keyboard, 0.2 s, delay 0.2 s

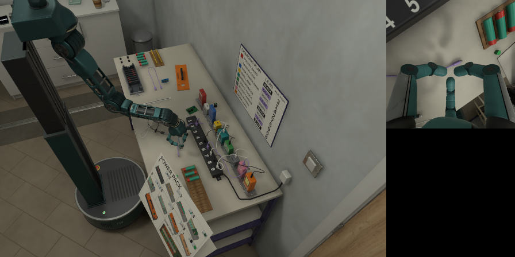R -62 1247 911, 7 96 -28, -65 -17 -74, 16, tips 0 -17 137, 14 8 136, -14 8 137. Base. Camera 1298, 1 77 64, 100 -1 0

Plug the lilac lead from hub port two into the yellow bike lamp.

> a1 s1 i2 e3 x1
